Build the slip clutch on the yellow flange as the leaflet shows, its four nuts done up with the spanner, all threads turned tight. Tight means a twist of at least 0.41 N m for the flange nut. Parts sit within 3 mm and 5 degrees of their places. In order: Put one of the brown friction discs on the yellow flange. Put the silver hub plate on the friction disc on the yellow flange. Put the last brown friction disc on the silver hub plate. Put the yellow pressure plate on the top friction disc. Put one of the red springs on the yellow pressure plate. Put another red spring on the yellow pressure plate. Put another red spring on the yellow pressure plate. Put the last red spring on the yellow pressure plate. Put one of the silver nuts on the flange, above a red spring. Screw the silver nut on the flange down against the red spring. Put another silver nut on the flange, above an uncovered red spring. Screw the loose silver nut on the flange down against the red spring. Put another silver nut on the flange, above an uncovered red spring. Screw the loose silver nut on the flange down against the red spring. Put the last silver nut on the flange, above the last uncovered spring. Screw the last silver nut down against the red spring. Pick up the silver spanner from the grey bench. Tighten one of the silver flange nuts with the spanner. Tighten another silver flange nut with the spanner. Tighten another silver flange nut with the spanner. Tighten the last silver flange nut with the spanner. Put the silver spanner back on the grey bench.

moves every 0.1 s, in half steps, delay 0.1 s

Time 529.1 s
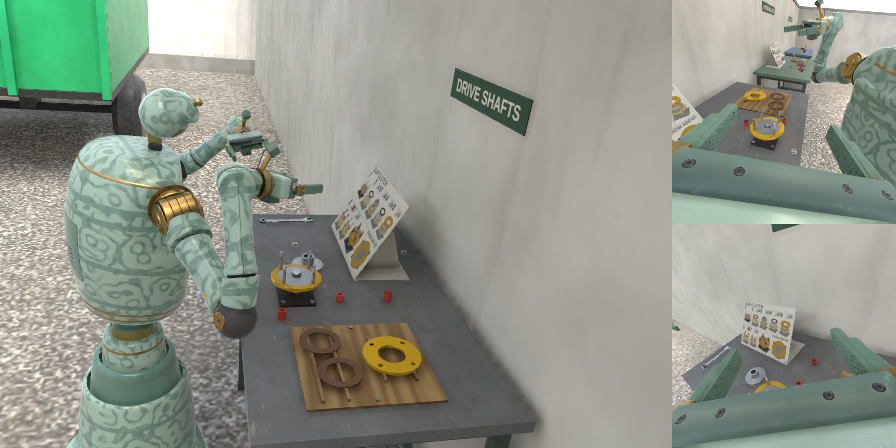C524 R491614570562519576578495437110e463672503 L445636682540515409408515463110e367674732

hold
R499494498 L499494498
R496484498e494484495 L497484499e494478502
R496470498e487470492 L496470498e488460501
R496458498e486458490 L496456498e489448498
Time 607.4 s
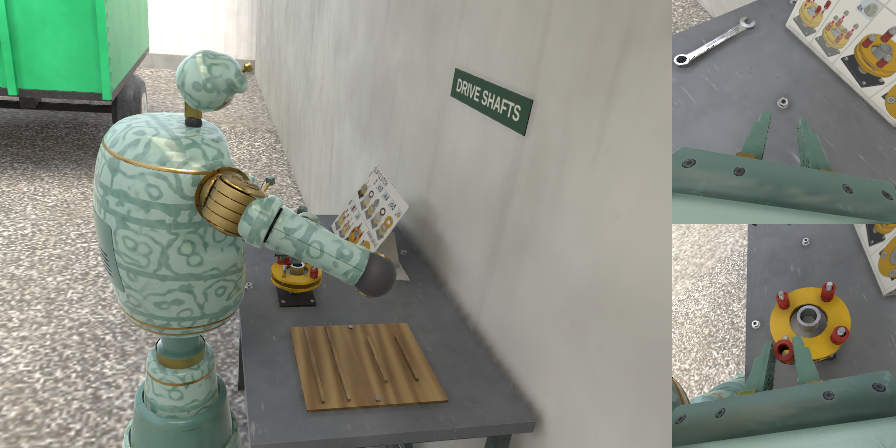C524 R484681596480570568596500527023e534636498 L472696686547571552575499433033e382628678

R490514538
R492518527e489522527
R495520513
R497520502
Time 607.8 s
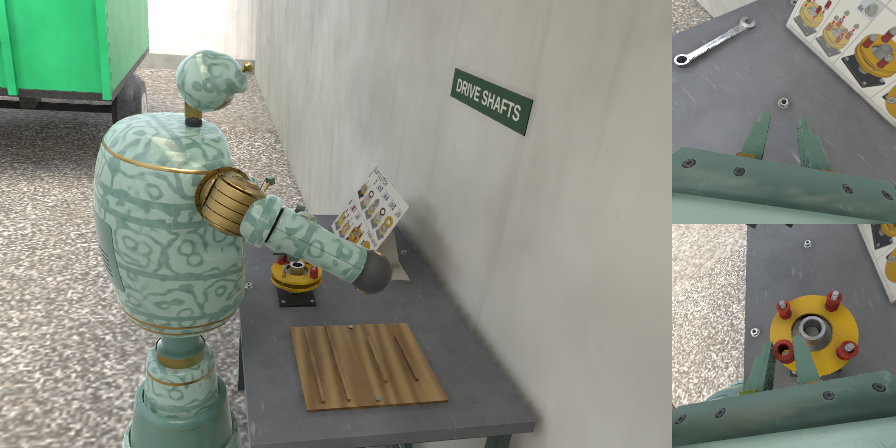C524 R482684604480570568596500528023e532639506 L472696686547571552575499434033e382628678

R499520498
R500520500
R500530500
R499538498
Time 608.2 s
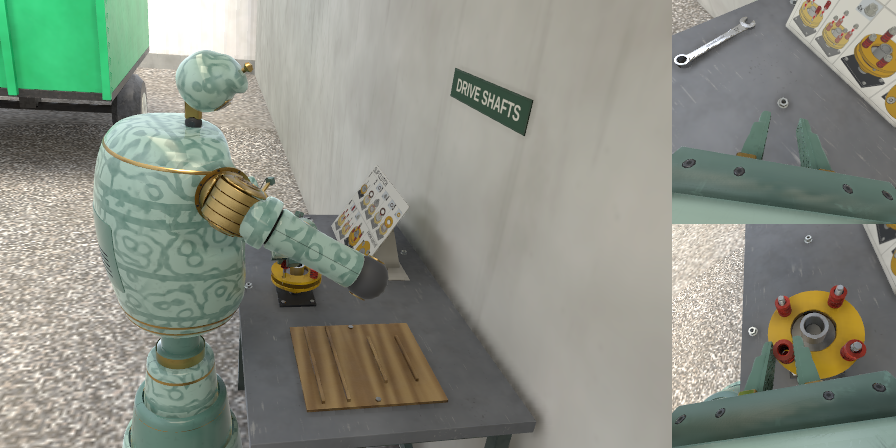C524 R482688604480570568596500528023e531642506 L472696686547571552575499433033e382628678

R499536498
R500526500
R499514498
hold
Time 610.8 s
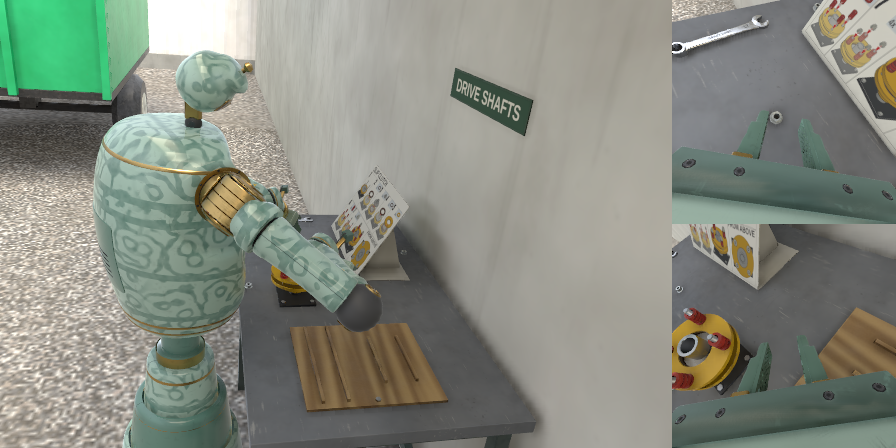C524 R527687581537567564586501449033e526643478 L482703692535571562588499452038e398639676

R587530425495546503500
R580530430497544502500
R559526445497536502500
R540524463498528501500
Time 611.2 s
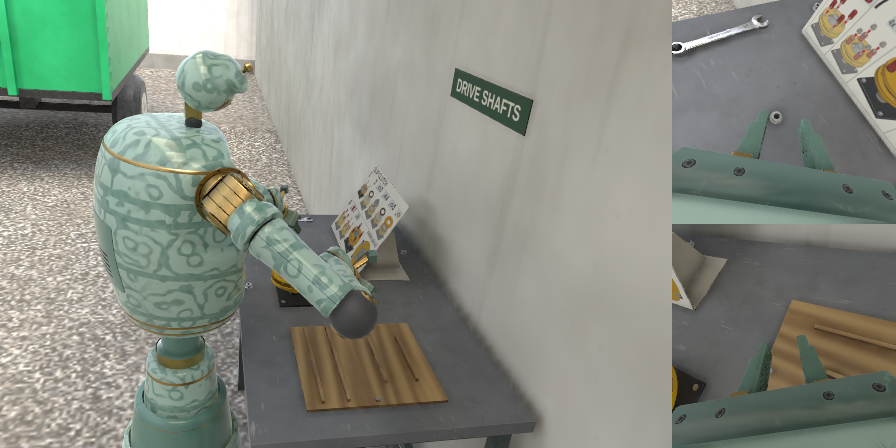C524 R545694565554570547565501424033e523642470 L482703692535571562588499452038e398639676

R519514482499516498500
R504504495499506498500
hold
hold
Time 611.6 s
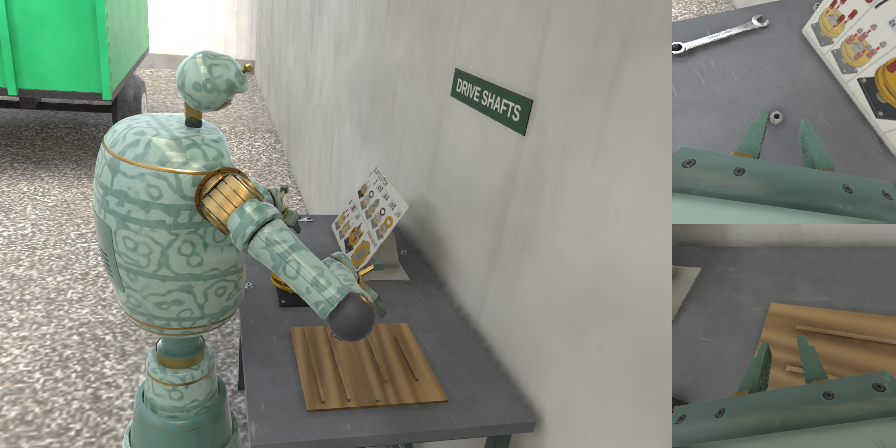C524 R549696562558570541557501418033e522643469 L482703692535571562588499452038e398639676

hold
R500500500
L502510506500496500500
L504530517500488500500
L506544523500486500500
L507550524
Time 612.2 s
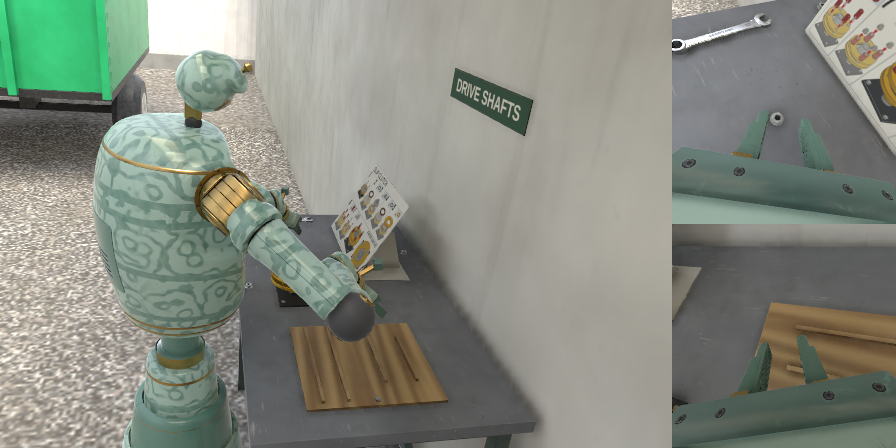C524 R549696562558570541557501418033e522643469 L483706694532571563590499456038e400640675

L508544522500498500500
L507534517
L505526511
L504522509
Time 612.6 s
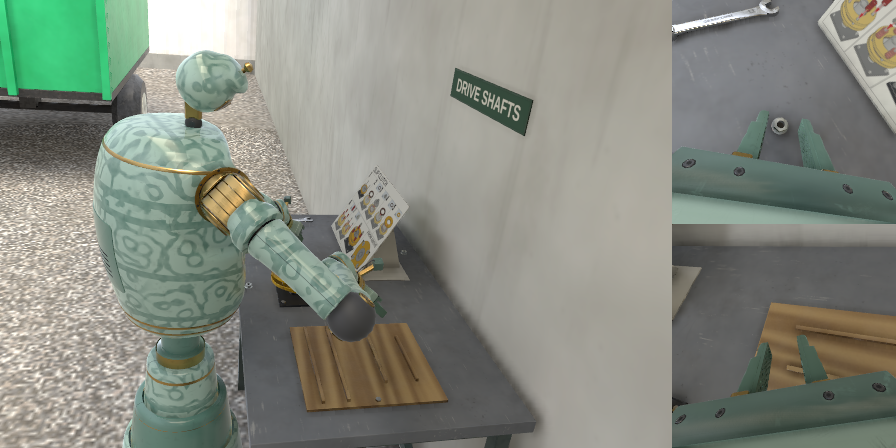C524 R549696562558570541557500418033e522643469 L485716699530571564591499459038e404645673

L502514506
hold
L500500500500500500476
hold
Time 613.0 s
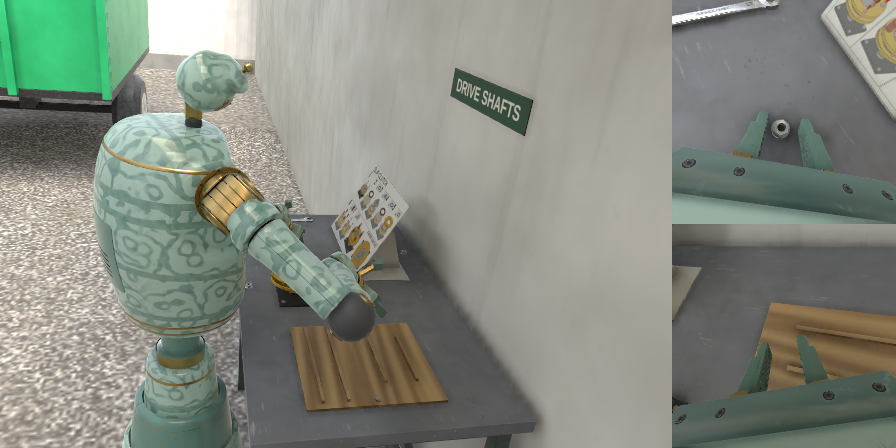C524 R549696562558570541557501418033e522643469 L485719700530571564591499459038e405646672

hold
hold
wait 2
L499476498
L499454498
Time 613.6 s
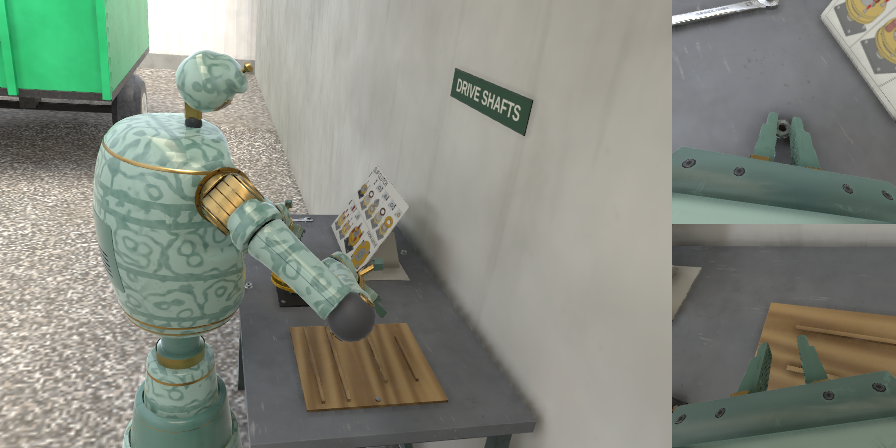C524 R549696562558570541557501418033e522643469 L485719700530571564591499459016e405646672

L498438494
L496428483
L494418460e489470515
L491416438
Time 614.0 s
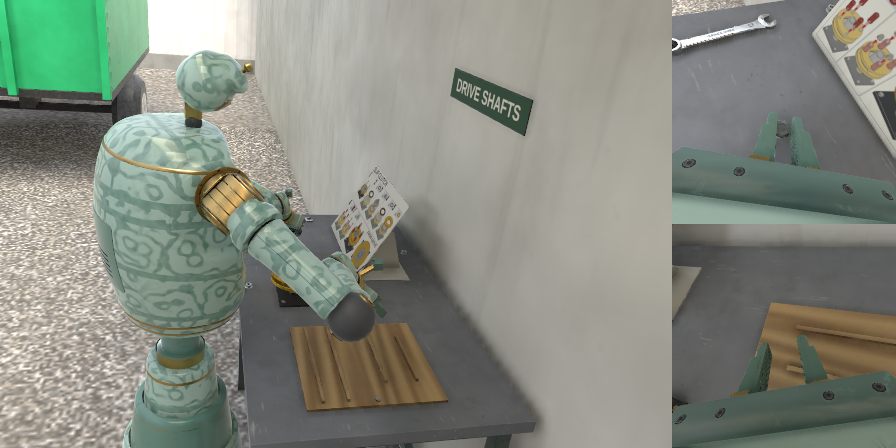C524 R549696562558570541557501418033e522643469 L485706698530571564591499459016e402641675

L489420420
L488430409
L490444412
L492458421
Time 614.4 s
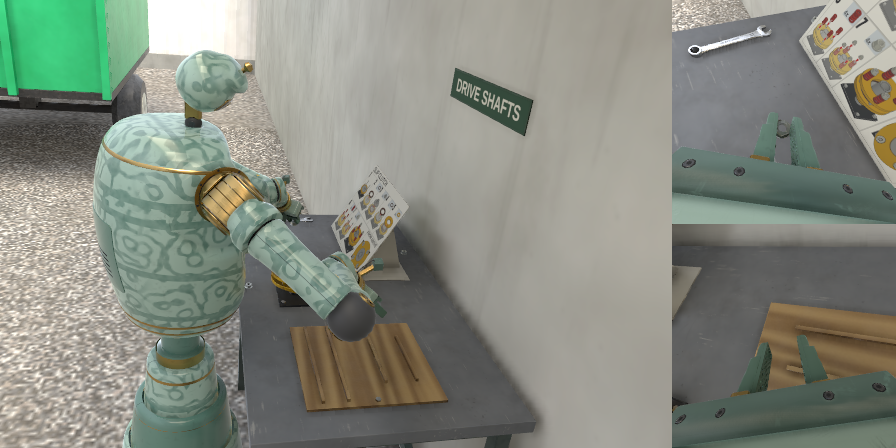C524 R549696562558570541557501418033e522643469 L483690682530571564591499458016e401638676

L492482440
L496502462
L498506482
L498502494
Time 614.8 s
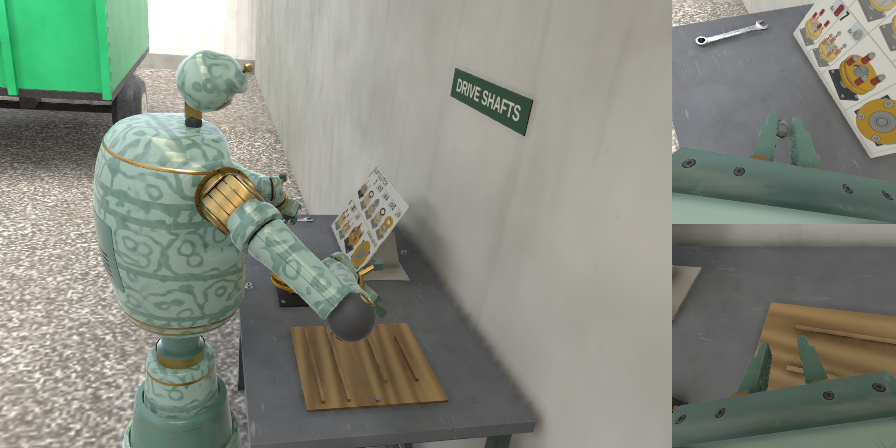C524 R549696562558570541557501418033e522643469 L481685669530571564591499459016e405641674

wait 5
L499500498
hold
hold
L500500500
hold
B499505494
